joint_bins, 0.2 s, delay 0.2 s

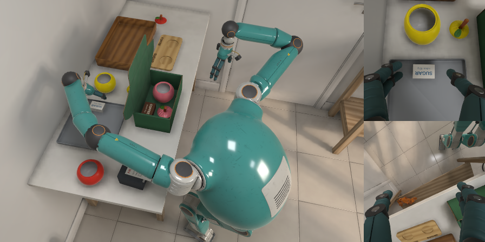R joints 125 126 -69 134 120 -101 -50, 309 -379 957, 1 0 -100, 0 100 0, 126, tips 0 -75 146, 12 74 147, -12 74 147. L joints 125 47 -86 48 -61 72 -131, 722 108 886, 16 -40 -90, -92 -40 1, 90, tips 0 54 145, 12 -53 146, -12 -53 147. Torso joints 331. Base. Camera -128 566 1968, 32 -46 -82, -79 -61 3

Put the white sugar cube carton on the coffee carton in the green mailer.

128 128 128 128 128 128 128 255 128 128 128 128 128 128 128 128 128 121 131 126 139 124 116 135 182 128 128 128 128 128 128 128 128 128 128 128 128 128
